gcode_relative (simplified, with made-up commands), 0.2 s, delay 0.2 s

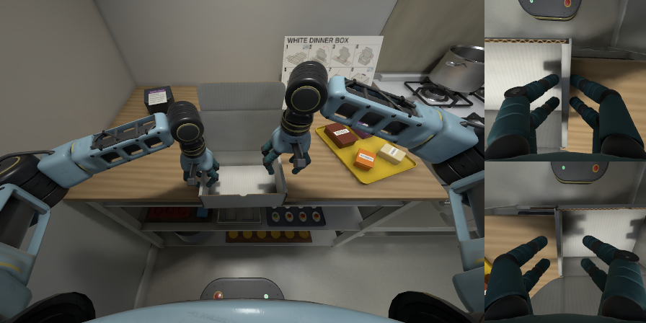R 414 -110 989, 1 1 -100, -2 100 1, 46, tips 18 -31 131, 19 31 131, -19 31 131, -19 -31 131. L 421 117 909, 0 0 -100, -3 100 0, 12, tips 19 12 131, 19 -16 131, -19 -16 131, -19 14 131. Base. Head 0 52. Camera 128 -1 1372, 61 0 -79, 0 -100 0

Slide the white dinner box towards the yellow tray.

T1 G91 G1 X0.0 Y0.0 Z0.0 A0.0 B0.0 C0.0 S45.6
T2 G91 G1 X0.2 Y0.3 Z-0.1 A0.0 B0.0 C0.0 S0.0
T2 M100 (thumb) 0.0 -9.5 -3.6
T2 M100 (index) 0.0 9.5 -5.0
T2 M100 (middle) 0.0 9.7 -5.0
T2 M100 (ring) 0.0 -11.0 -5.6
